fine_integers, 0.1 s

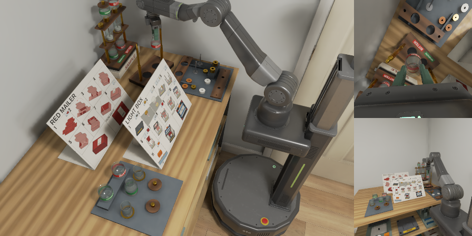R 737 -208 235, 0 0 -100, -61 80 0, 34. Base. Camera 162 1042 1165, 22 -61 -76, -94 -34 0
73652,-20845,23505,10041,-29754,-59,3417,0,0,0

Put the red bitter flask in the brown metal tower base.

74060,-21186,18549,10014,-29788,-32,0,-3,3,0
